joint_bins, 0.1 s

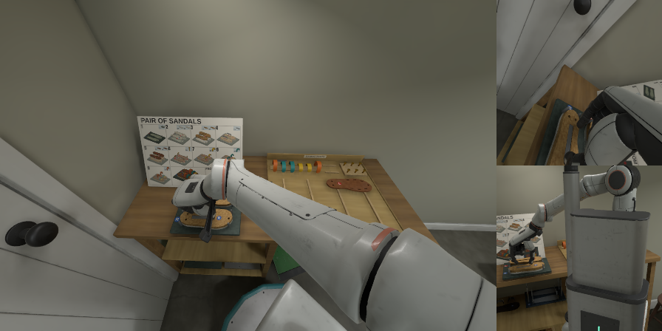R joints -79 -3 120 22 36 -70, 90 526 871, 13 7 -99, -43 90 1, 32, tips 21 30 176, 21 104 178, 9 62 104, -14 58 92, -31 57 82. Torso joints 336. Base. Head 43 46. Camera -2 213 1403, 51 47 -72, 68 -73 0

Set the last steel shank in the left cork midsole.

135 128 126 128 134 118 59 128 128 128 128 128 128 128 128 129 128 128 128 129 128 129 128 128 128 128 128 128
